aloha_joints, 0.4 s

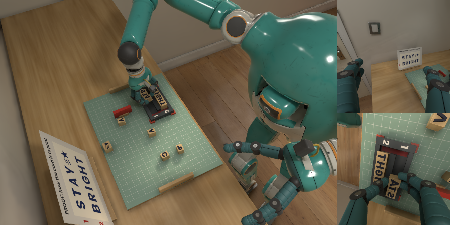R joints 60 102 -45 119 103 -85 34, 360 -392 57, -17 1 -99, 98 3 -17, 20, tips 0 -19 146, 12 17 146, -12 19 147. L joints 78 76 -14 130 -109 66 -50, 519 135 382, 77 -54 -35, -58 -82 0, 126, tips 0 75 145, 12 -74 147, -12 -74 147. Torso joints 419. Base. Camera 760 251 904, -38 -49 -78, -75 66 -5
[1.369, 1.323, -0.237, 2.265, -1.904, 1.147, -0.877, 1.00, 0.000, 0.075, 0.145, 0.012, -0.074, 0.147, -0.012, -0.074, 0.147, 1.045, 1.772, -0.783, 2.071, 1.791, -1.479, 0.600, 0.16, 0.000, -0.019, 0.146, 0.012, 0.017, 0.146, -0.012, 0.019, 0.147, 0.419, 0.000, 0.000, 0.000]

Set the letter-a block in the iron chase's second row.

[1.369, 1.323, -0.237, 2.265, -1.904, 1.147, -0.877, 1.00, 0.000, 0.075, 0.145, 0.012, -0.074, 0.147, -0.012, -0.074, 0.147, 1.028, 1.776, -0.789, 2.068, 1.779, -1.449, 0.586, 0.04, 0.000, -0.015, 0.144, 0.012, 0.015, 0.146, -0.012, 0.014, 0.146, 0.419, 0.000, 0.000, 0.000]
